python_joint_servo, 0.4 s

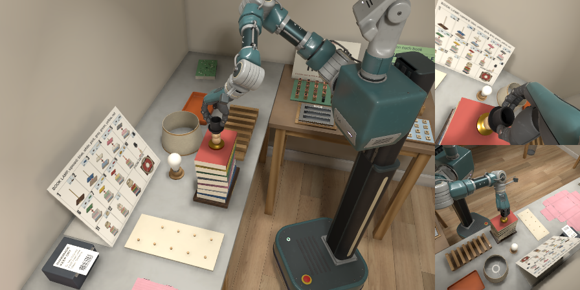R joints 128 35 -116 116 85 -93 120, 497 -118 334, -1 2 -100, 70 -71 -2, 31, tips 15 24 124, 23 70 125, 6 70 125, -10 42 56, -22 41 51. Torso joints 713. Base. Camera 690 729 1054, -16 -70 -69, -97 24 -1
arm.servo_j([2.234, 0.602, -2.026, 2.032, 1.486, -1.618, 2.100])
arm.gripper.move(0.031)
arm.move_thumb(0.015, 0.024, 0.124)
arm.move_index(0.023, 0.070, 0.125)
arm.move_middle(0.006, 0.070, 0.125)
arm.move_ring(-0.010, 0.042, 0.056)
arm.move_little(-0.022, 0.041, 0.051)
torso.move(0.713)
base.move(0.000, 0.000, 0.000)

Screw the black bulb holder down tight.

arm.servo_j([2.199, 0.454, -2.048, 1.839, 1.707, -1.816, 2.506])
arm.gripper.move(0.017)
arm.move_thumb(0.018, 0.032, 0.122)
arm.move_index(0.023, 0.066, 0.124)
arm.move_middle(0.006, 0.066, 0.124)
arm.move_ring(-0.010, 0.043, 0.056)
arm.move_little(-0.021, 0.041, 0.052)
